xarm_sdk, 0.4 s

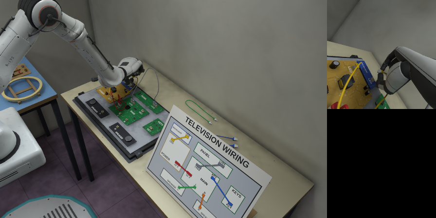R 757 191 73, 46 13 -88, 69 58 44, 1, tips 26 50 154, 26 82 157, 9 64 89, -14 61 80, -31 59 73. Base. Camera 105 -854 967, 47 58 -67, 78 -63 0
arm.set_servo_cartesian([757.4, 190.7, 73.1, 153.6, 10.1, 125.0])
arm.set_gripper_position(8)
arm.move_thumb(26.2, 50.3, 154.0)
arm.move_index(25.6, 81.5, 156.8)
arm.move_middle(8.8, 64.2, 88.7)
arm.move_ring(-14.1, 61.1, 79.9)
arm.move_little(-31.3, 59.3, 72.7)
base.move(0.0, 0.0, 0.0)

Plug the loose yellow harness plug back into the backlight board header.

arm.set_servo_cartesian([756.7, 189.0, 71.4, 156.1, 33.5, 142.2])
arm.set_gripper_position(0)
arm.move_thumb(27.3, 62.0, 148.9)
arm.move_index(27.6, 69.7, 150.7)
arm.move_middle(8.8, 64.2, 88.6)
arm.move_ring(-14.5, 60.7, 79.9)
arm.move_little(-30.6, 58.4, 73.4)
base.move(0.0, 0.1, 0.0)
